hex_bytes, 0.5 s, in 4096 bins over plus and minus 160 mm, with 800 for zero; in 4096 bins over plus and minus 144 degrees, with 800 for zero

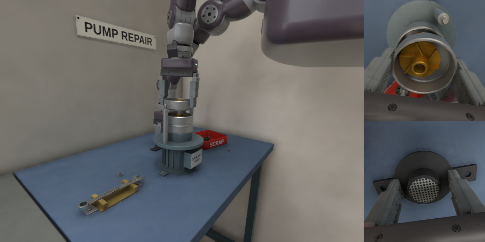R -58 252 726, -1 100 0, -60 0 -80, 66. L -9 71 549, -1 100 -1, -93 -1 37, 82. Base. Camera 276, 1 23 97, 100 -3 0

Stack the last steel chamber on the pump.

8008008008008008004C680F7D08CF800800800442800800800
